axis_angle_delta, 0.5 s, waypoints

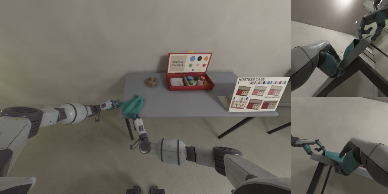R 547 97 2, 79 38 -48, 52 0 86, 21, tips 21 30 153, 22 88 155, 8 54 93. L 690 242 2, 48 -73 -49, -1 56 -83, 17, tips 21 -31 154, 23 -84 155, 9 -54 93. Base. Head 0 48. Camera 127 0 733, 67 0 -74, 0 -100 0

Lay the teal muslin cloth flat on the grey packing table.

right position: 0.2 0.0 0.0; rotation: 0.09 -0.99 0.08 2.3; gripper: 1.8; thumb: 0.0 0.2 0.0; index: 0.0 -0.3 0.0; middle: 0.0 0.1 0.0
left position: 0.2 -0.1 0.0; rotation: -0.94 -0.24 0.24 2.1; gripper: 1.7; thumb: 0.0 -0.1 0.0; index: 0.0 0.0 0.0; middle: 0.0 0.0 0.0
base: 0.0 0.0 0.0
head: 0.1 0.0
